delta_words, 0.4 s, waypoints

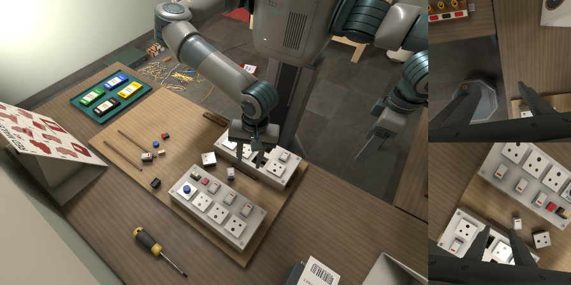R 92 622 405, 0 100 0, -97 0 23, 46. L 430 560 410, 0 100 0, -60 0 -80, 90. Base. Camera 727, -2 79 62, 100 3 0

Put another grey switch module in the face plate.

R left 55 down 31 away 1 ccw 15 tipleft 1 close 11 L right 1 B500500500
